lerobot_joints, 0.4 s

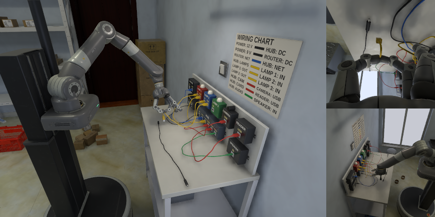R joints -63 49 -35 99 -19 53 8, 565 216 98, 19 -46 -87, 95 32 4, 0, tips 0 -12 159, 30 94 176, 0 7 161, -30 102 174. Torso joints 780. Camera 507 -860 671, 4 89 -45, 100 -4 -1
{"j1.pos": -63.2, "j2.pos": 48.8, "j3.pos": -34.9, "j4.pos": 98.9, "j5.pos": -18.7, "j6.pos": 53.2, "j7.pos": 8.2, "grip.pos": 0, "thumb_x.pos": 0.0, "thumb_y.pos": -12.2, "thumb_z.pos": 158.7, "index_x.pos": 30.3, "index_y.pos": 93.6, "index_z.pos": 176.4, "middle_x.pos": 0.0, "middle_y.pos": 6.7, "middle_z.pos": 160.6, "ring_x.pos": -30.3, "ring_y.pos": 102.1, "ring_z.pos": 174.0, "t1.pos": 779.9}

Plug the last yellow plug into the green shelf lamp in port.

{"j1.pos": -60.9, "j2.pos": 48.0, "j3.pos": -36.4, "j4.pos": 107.4, "j5.pos": -17.0, "j6.pos": 40.0, "j7.pos": 6.4, "grip.pos": 0, "thumb_x.pos": 0.0, "thumb_y.pos": -2.9, "thumb_z.pos": 152.3, "index_x.pos": 30.3, "index_y.pos": 94.0, "index_z.pos": 176.3, "middle_x.pos": 0.0, "middle_y.pos": -8.2, "middle_z.pos": 150.9, "ring_x.pos": -30.3, "ring_y.pos": 106.9, "ring_z.pos": 170.7, "t1.pos": 779.9}
